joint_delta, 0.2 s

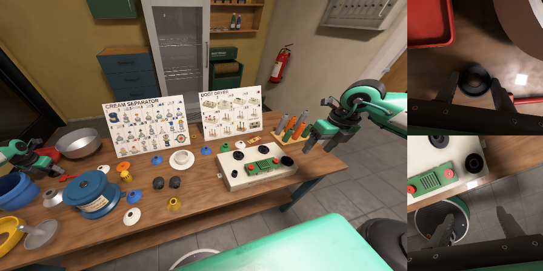R joints 80 102 -68 126 -81 99 -145, 349 -506 249, 0 0 -100, -17 -98 0, 74. L joints 84 53 -108 48 108 -61 -23, 706 609 16, 16 -4 -99, -25 -97 0, 55. Torso joints 550. Base. Head -15 42. Camera 135 -22 618, 72 -19 -67, -26 -97 0

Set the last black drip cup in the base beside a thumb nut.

L519510502518489484512495 B500500500
